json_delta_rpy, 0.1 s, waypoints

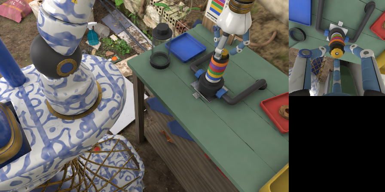R 513 -135 995, 0 -1 -100, -19 -98 1, 42, tips 0 -29 146, 26 15 147, -25 14 147. Base. Camera 9 -431 1499, 33 47 -82, 83 -57 0

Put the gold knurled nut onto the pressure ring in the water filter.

{"arm": {"position": {"x": 0.0, "y": 0.3, "z": 0.1}, "rotation": {"roll": 0.3, "pitch": 0.0, "yaw": 15.5}, "thumb": {"thumb_x": 0.0, "thumb_y": -0.4, "thumb_z": 0.3}, "index": {"index_x": 0.3, "index_y": 0.5, "index_z": -0.8}, "middle": {"middle_x": 0.7, "middle_y": 0.2, "middle_z": -0.9}}, "base": {"forward": 0.3, "left": -0.1, "turn_left": 0.0}}
